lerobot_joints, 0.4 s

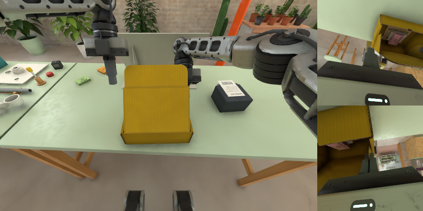R joints 93 8 -115 49 -40 116 35, 416 -96 113, -79 -2 -62, 7 -100 -5, 2. L joints 111 27 -111 75 -50 103 46, 436 150 196, -43 -1 -90, 0 -100 1, 0. Torso joints 315. Base. Head 0 48. Camera 119 0 427, 67 0 -74, 0 -100 0
{"right_j1.pos": 93.1, "right_j2.pos": 7.9, "right_j3.pos": -115.2, "right_j4.pos": 48.8, "right_j5.pos": -40.1, "right_j6.pos": 116.1, "right_j7.pos": 35.1, "right_grip.pos": 2, "left_j1.pos": 111.5, "left_j2.pos": 26.5, "left_j3.pos": -110.9, "left_j4.pos": 75.4, "left_j5.pos": -50.3, "left_j6.pos": 102.9, "left_j7.pos": 45.6, "left_grip.pos": 0, "t1.pos": 315.1, "forward.pos": 0.0, "left.pos": 0.0, "turn_left.pos": 0.0, "pan.pos": 0.1, "tilt.pos": 47.9}

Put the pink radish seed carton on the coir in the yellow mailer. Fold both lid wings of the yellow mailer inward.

{"right_j1.pos": 93.3, "right_j2.pos": 8.4, "right_j3.pos": -115.2, "right_j4.pos": 49.7, "right_j5.pos": -40.4, "right_j6.pos": 115.2, "right_j7.pos": 35.1, "right_grip.pos": 0, "left_j1.pos": 123.2, "left_j2.pos": 29.2, "left_j3.pos": -107.7, "left_j4.pos": 100.9, "left_j5.pos": -60.5, "left_j6.pos": 85.4, "left_j7.pos": 67.0, "left_grip.pos": 0, "t1.pos": 314.8, "forward.pos": 0.1, "left.pos": 0.1, "turn_left.pos": 0.0, "pan.pos": 0.0, "tilt.pos": 47.9}
